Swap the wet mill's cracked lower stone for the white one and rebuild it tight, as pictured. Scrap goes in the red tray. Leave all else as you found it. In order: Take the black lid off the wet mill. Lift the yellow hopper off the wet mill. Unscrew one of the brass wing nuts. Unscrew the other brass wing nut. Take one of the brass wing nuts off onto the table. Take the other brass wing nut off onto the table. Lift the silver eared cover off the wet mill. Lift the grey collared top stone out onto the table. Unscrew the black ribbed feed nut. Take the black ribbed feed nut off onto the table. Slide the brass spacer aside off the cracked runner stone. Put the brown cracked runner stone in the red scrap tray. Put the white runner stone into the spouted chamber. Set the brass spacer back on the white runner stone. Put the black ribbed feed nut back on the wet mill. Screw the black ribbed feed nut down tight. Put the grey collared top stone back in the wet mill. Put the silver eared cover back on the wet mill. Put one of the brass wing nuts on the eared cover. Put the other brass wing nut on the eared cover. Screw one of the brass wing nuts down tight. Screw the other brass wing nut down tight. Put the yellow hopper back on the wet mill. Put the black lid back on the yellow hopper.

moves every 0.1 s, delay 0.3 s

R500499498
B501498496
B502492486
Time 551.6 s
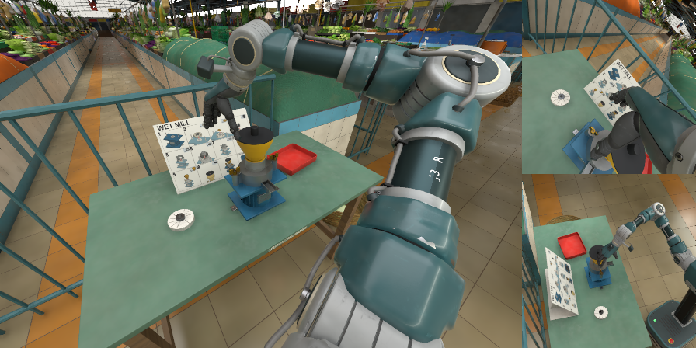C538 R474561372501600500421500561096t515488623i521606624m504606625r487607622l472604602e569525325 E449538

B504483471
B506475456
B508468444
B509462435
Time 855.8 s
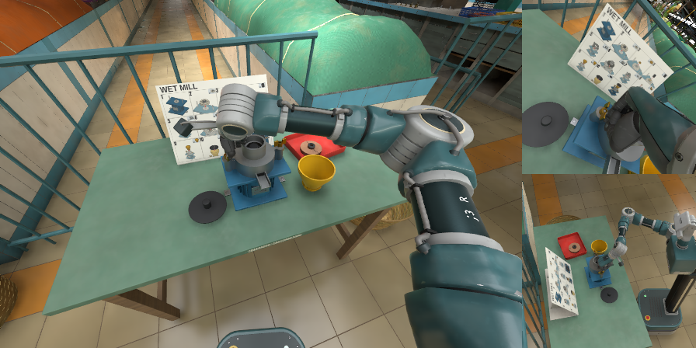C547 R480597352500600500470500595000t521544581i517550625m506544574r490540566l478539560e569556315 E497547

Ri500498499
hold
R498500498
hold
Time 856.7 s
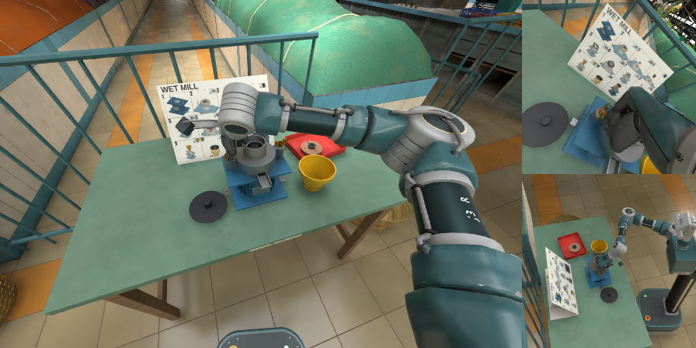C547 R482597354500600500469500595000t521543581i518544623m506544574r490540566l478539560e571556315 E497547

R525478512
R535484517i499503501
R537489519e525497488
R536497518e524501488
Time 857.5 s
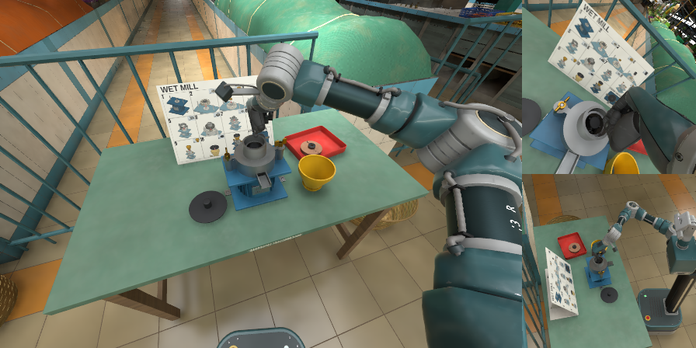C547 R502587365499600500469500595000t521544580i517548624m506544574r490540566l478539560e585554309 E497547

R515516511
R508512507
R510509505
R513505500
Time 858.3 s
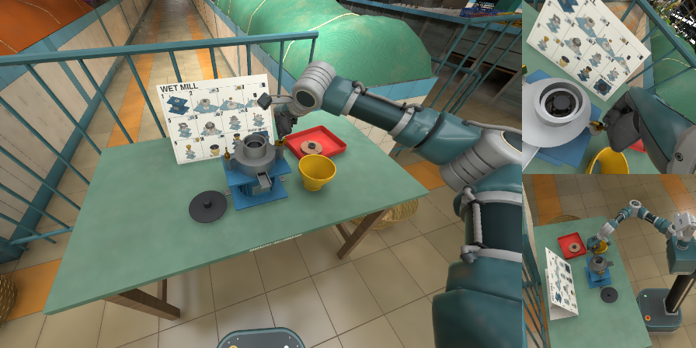C547 R519596373500600500469500595000t521544580i517548624m506544574r490540566l478539560e594559303 E497547

R497500482i500498499
R490500484
R484500488
R480500494i501494499
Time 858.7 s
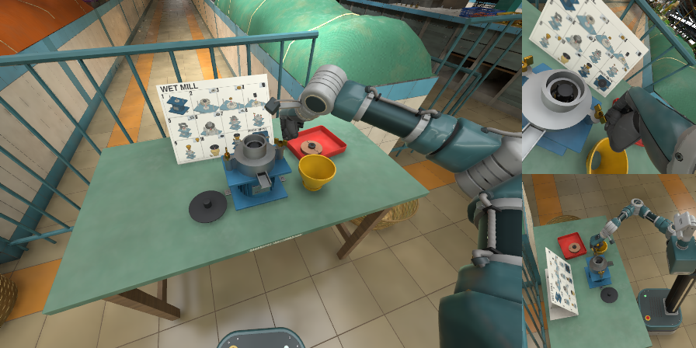C547 R521596366500600500469500595000t521544580i516553626m506544574r490540566l478539560e598559299 E497547

R478500501i501494499
R482501509i501495498e487496510
R488501514i500499500e488496509
R497500516i500500501e492501506
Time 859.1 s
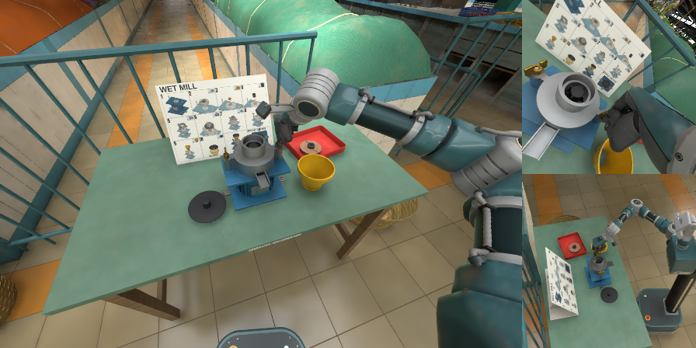C547 R514596365500600500469500595000t521544580i518545623m506544574r490540566l478539560e595559303 E497547

R503500516e497503502
R510500513i499503501
R514499508i499505502
R516499501i499505502
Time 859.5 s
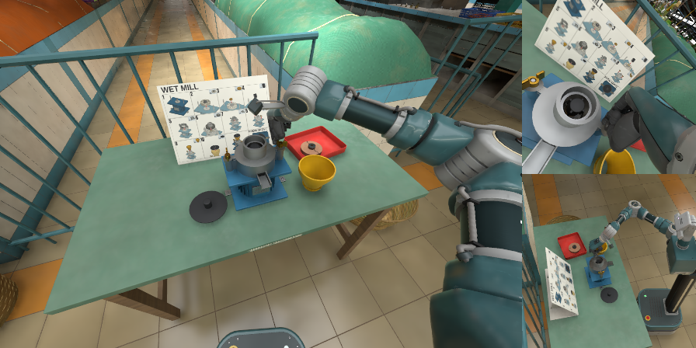C547 R514596372500600500469500595000t521544580i518543623m506544574r490540566l478539560e591559305 E497547

R517499495i499503501
R514500488i499503501
R509500484i500501500
R501500481i500499500
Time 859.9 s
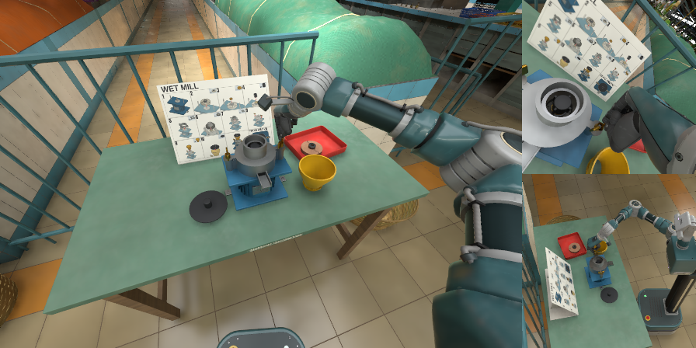C547 R519596373500600500469500595000t521544580i517549625m506544574r490540566l478539560e595559302 E497547

R494500482i501497499
R487500485
R483500490
R479500496i501493498
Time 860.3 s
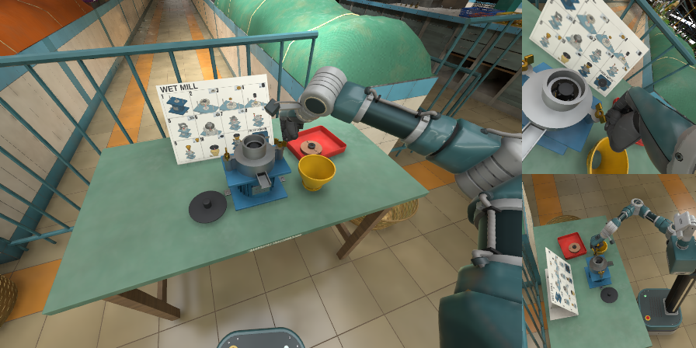C547 R521596367500600500469500595000t521544580i516553626m506544574r490540566l478539560e598559299 E497547

R479500503i501493498
R484500510
R490501514i500502501e489499508
R498500516e493498505
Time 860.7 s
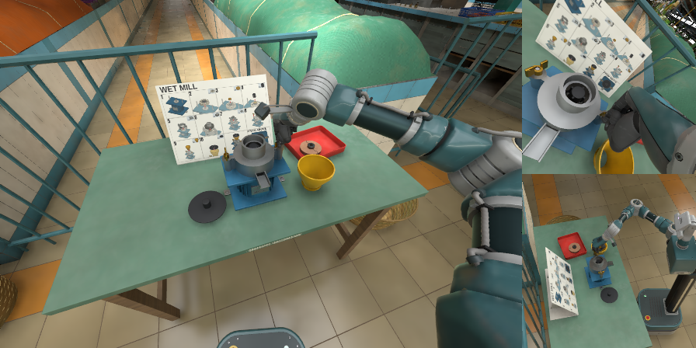C547 R514596366500600500469500595000t521544580i518543623m506544574r490540566l478539560e594559303 E497547

R505500515i499504501e497499502
R511500511i499504501
R515500506
R517499500
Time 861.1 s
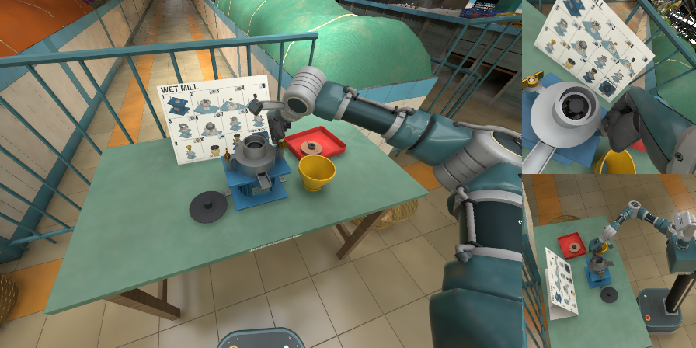C547 R514597372500600500469500595000t521544580i518544623m506544574r490540566l478539560e591559305 E497547

R517499494i499504501
R513500487i499504501
R507500482i499505501
R499500480i499505501
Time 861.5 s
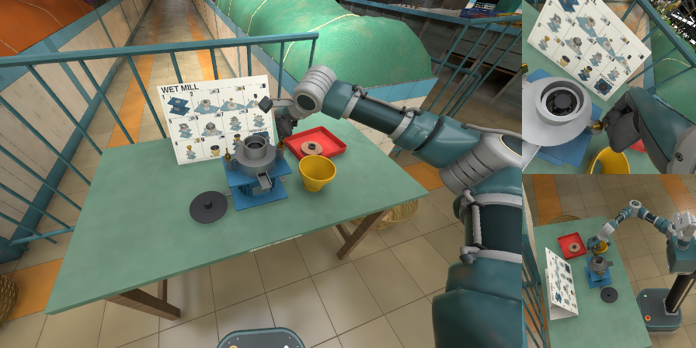C547 R521597372500600500469500595000t521544580i517547624m506544574r490540566l478539560e595560302 E497547

R492499482
R486499487
R482500492i500501500
R480500498i500501500
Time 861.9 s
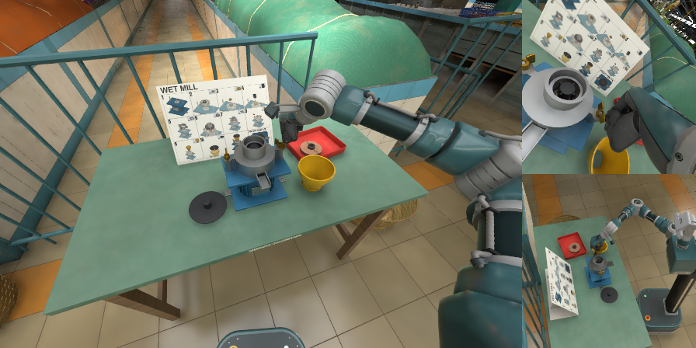C547 R520597366500600500469500595000t521544580i517551625m506544574r490540566l478539560e598560300 E497547

R481500505i499502501
R486500512e488498510
R492500515e490498508
R501500516i499503501
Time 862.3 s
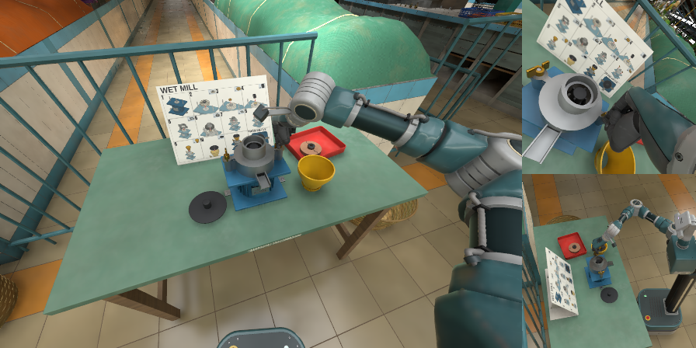C547 R514597366500600500469500595000t521544580i517547624m506544574r490540566l478539560e594560303 E497547

R508500514
R513499510
R516499504
R516499498i499503501
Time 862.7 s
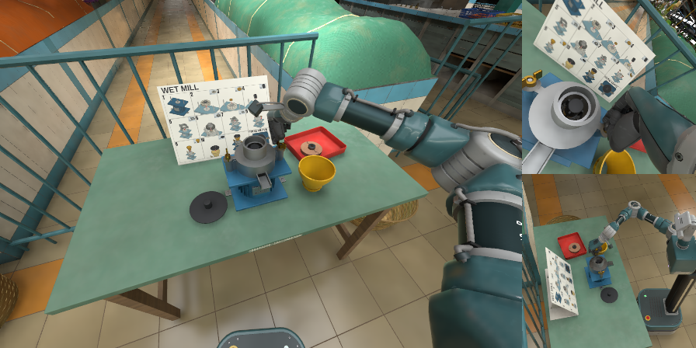C547 R514598372500600500469500595000t521544580i517548624m506544574r490540566l478539560e592560305 E497547

R515500492
R510500491
Ri500498499
hold
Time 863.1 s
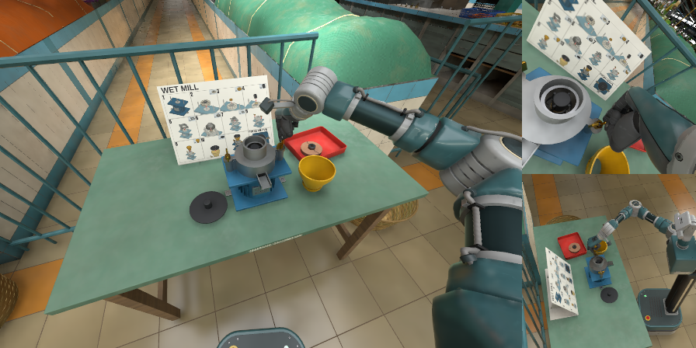C547 R521598372500600500469500595000t521544580i516552626m506544574r490540566l478539560e596561302 E497547

Ri500498499
Ri501492498
R500500496i501495499
R501500495i501494498
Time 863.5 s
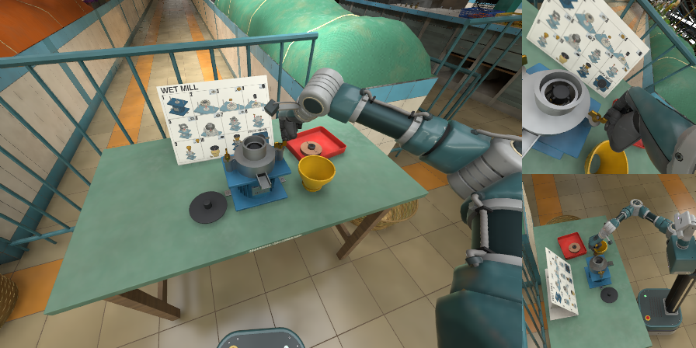C547 R521598371500600500469500595000t521544580i516552626m506544574r490540566l478539560e597561301 E497547

R501501493i500496499
R500501492i501495498
R499500492
R499500492i501495498
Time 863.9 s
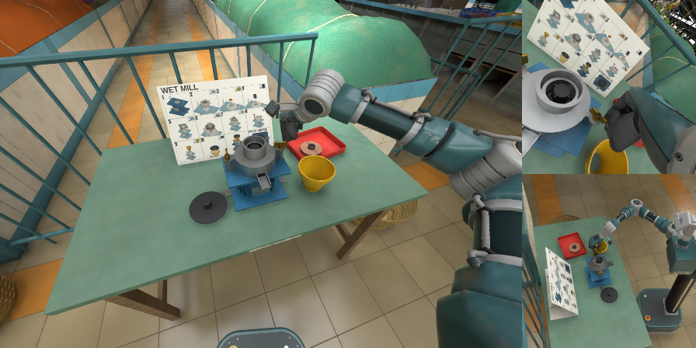C547 R522598370500600500469500595000t521544580i517551625m506544574r490540566l478539560e597561300 E497547

R498500492i501494498
R496500491i501492498
R495500491
R494500492
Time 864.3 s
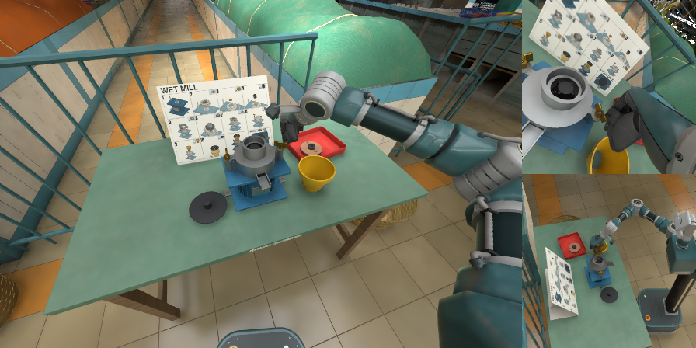C547 R522598367500600500469500595000t521544580i516554626m506544574r490540566l478539560e598561299 E497547

R493500492
R492501492i502489496
R490501492i502488496
R499499499500500500500i502487495
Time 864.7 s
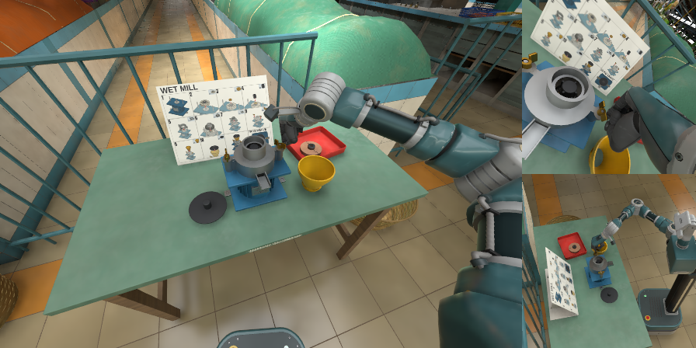C547 R521598366500600500470500595000t521544580i516555627m506544574r490540566l478539560e598561299 E497547

Ri503485495
Ri502486495
Ri502487495
Ri502487494
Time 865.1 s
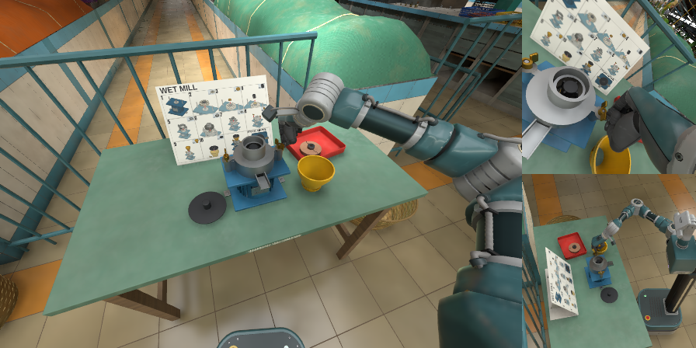C547 R521598366501600501470500596000t521544580i517549625m506544574r490540566l478539560e598561299 E497547

Ri503487494
R498498498
R500496502
R502491506500498501500i502489495
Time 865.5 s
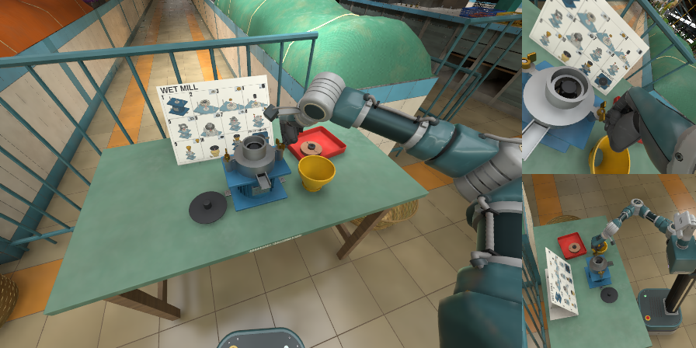C547 R522598366501600501470500596000t521544580i518546624m506544574r490540566l478539560e598561299 E497547

R501484504
R503484501
R508496498i499504502
R517511496i499509504
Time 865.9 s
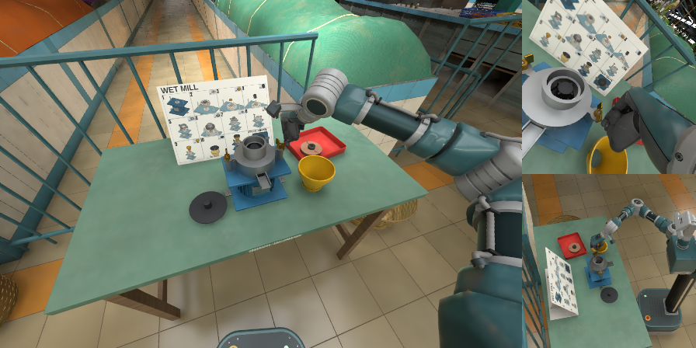C547 R523594368500600500468500595000t521544580i519537620m506544574r490540566l478539560e598560300 E497547

R527525493i499507503
R534532491i499506502
R536534490i499503501
R533531490i499502501
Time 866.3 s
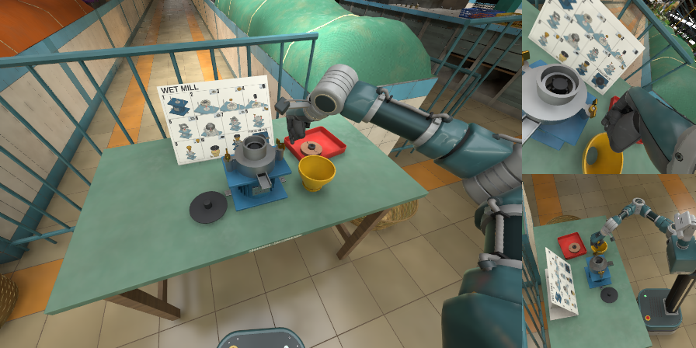C547 R529598367500600500469500595000t521544580i518544623m506544574r490540566l478539560e603562295 E497547

R527526492i500499500e516505478
R521520494i500501500e511502484
R514514496
R509508497
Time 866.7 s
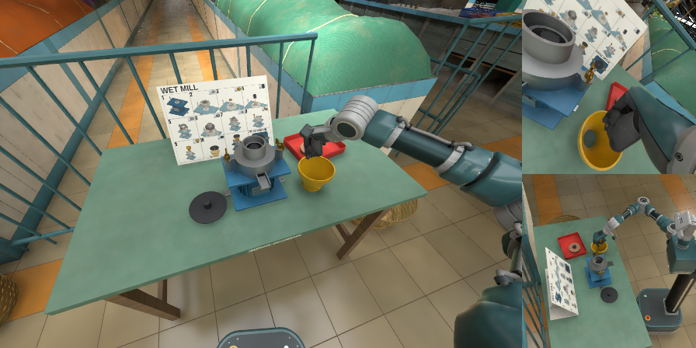C547 R543611364500600500469500595000t521544580i517547624m506544574r490540566l478539560e611567285 E497547

R503502498i500499500
hold
R499500499
Ri500501500
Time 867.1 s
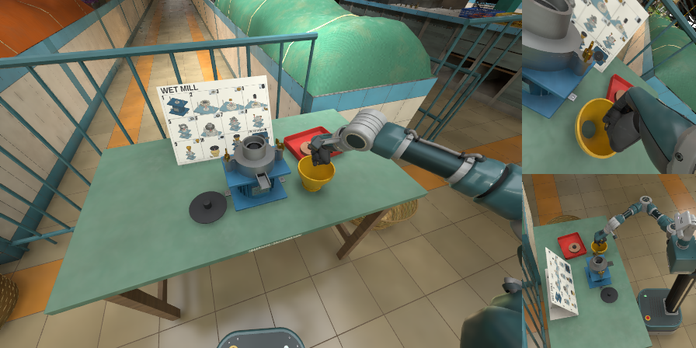C547 R547615363500600500469500595000t521544580i517548624m506544574r490540566l478539560e614567282 E497547

Ri500503501
Rt498498514i498519504m500502507r500500502
Rt496483535i497548502m498515527r499504520l500499510
Rt496454541i501570490m497553540r497533545l498510533
Rt494428518i504567480m498576528r495570543l494548544
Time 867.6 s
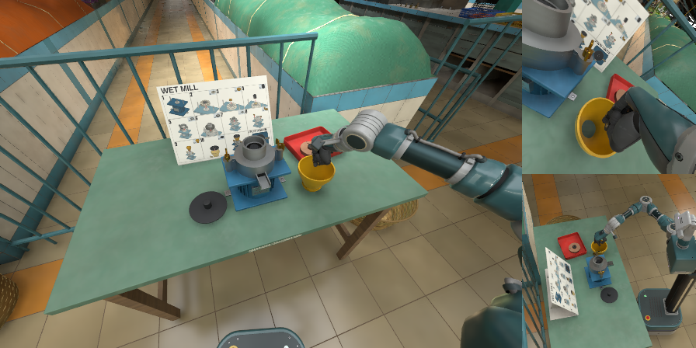C547 R547615363500600500469500595000t521544581i518547624m506544574r490540566l478539560e614567282 E497547

Rt497435494i506543479m500572506r498585518l491583517
Rt498461485i504515490l491573495
Rt500484489i502505495l498540481
Rt502492493m500504498r501508494l501510490
